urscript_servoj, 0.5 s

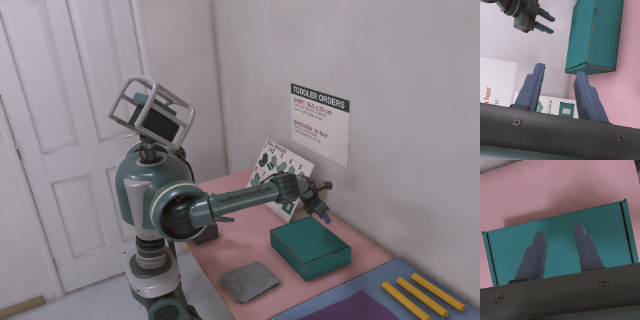R joints 99 19 -124 76 75 -47 -110, 639 -118 167, 50 0 -86, -1 -100 -1, 33. L joints 63 53 -134 136 -66 -70 24, 327 91 176, 81 -57 -11, -10 5 -99, 37. Torso joints 468. Base. Camera -196 -1232 1055, 37 84 -41, 90 -43 -8
servoj([1.7281, 0.3303, -2.1602, 1.3267, 1.3171, -0.8219, -1.9238]) # right
rq_move(178) # right
servoj([1.1032, 0.9217, -2.3340, 2.3725, -1.1521, -1.2195, 0.4269]) # left
rq_move(170) # left
set_torso([0.468])
set_base([0.000, 0.000, 0.0000])

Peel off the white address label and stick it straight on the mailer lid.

servoj([1.7277, 0.3302, -2.1597, 1.3247, 1.3190, -0.8218, -1.9266]) # right
rq_move(212) # right
servoj([0.7797, 1.1740, -2.2326, 2.3693, -1.6146, -1.1052, 0.5311]) # left
rq_move(177) # left
set_base([0.000, 0.000, 0.0001])
